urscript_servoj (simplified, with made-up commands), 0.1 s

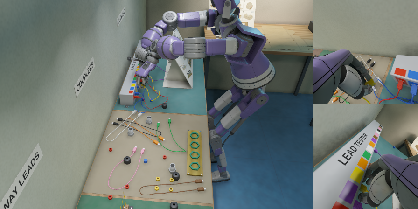R joints 116 10 -118 65 86 -98 155, 557 -135 55, 0 0 -100, -17 -99 0, 24, tips 14 28 124, 25 65 124, 7 70 126, -10 41 66. L joints 133 33 -119 104 63 -81 115, 565 167 158, 1 0 -100, -76 -65 -1, 8, tips 15 -35 124, 23 -58 125, 7 -57 125, -10 -43 56. Torso joints 425. Base. Camera 570 1410 966, -5 -79 -60, -100 7 -1
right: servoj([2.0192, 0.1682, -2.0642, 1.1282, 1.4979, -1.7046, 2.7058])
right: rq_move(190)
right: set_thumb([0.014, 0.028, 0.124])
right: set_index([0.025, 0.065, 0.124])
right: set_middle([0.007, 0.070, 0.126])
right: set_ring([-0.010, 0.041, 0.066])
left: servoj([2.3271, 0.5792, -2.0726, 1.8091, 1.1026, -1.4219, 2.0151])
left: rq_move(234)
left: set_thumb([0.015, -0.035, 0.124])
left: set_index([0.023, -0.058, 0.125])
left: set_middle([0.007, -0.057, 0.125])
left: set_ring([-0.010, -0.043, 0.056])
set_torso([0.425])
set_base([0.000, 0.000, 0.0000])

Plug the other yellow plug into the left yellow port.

right: servoj([2.0638, 0.2037, -2.0432, 1.2243, 1.5096, -1.7401, 2.7445])
right: set_thumb([0.015, 0.029, 0.124])
right: set_index([0.025, 0.066, 0.124])
right: set_middle([0.008, 0.068, 0.126])
left: servoj([2.3278, 0.5805, -2.0727, 1.8115, 1.1022, -1.4225, 2.0159])
left: rq_move(255)
left: set_thumb([0.016, -0.052, 0.118])
left: set_index([0.022, -0.050, 0.122])
left: set_middle([0.006, -0.049, 0.121])
set_base([0.000, 0.000, -0.0002])
